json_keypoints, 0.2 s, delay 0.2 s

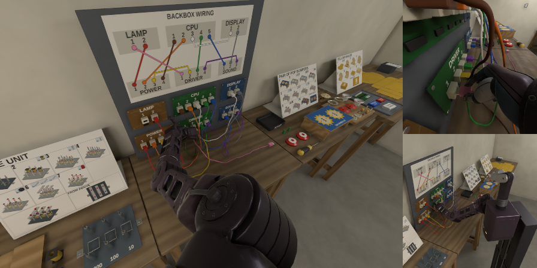R 430 -642 972, 47 -43 -77, -72 -69 -5, 4, tips 7 29 105, 17 54 108, 5 38 53, -8 36 47, -19 35 43. Base. Head -65 43. Camera 85 -79 1578, 31 -66 -68, -90 -43 0
{"arm": {"points": [373.1, -590.0, 1063.6, 438.7, -633.6, 972.2, 421.2, -650.5, 971.0], "thumb": [7.4, 28.9, 105.3], "index": [17.0, 53.7, 107.9], "middle": [5.4, 38.1, 52.9], "ring": [-8.3, 35.8, 47.4], "little": [-18.7, 35.3, 42.8]}, "base": [0.0, 0.0, 0.000], "head": [-1.131, 0.752]}

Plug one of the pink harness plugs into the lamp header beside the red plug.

{"arm": {"points": [374.4, -590.1, 1058.5, 438.6, -635.1, 967.2, 424.2, -649.0, 966.1], "thumb": [14.6, 52.6, 96.3], "index": [17.5, 25.7, 96.6], "middle": [5.3, 38.1, 52.9], "ring": [-8.3, 36.8, 46.4], "little": [-18.5, 35.4, 42.7]}, "base": [-0.1, -0.1, 0.000]}
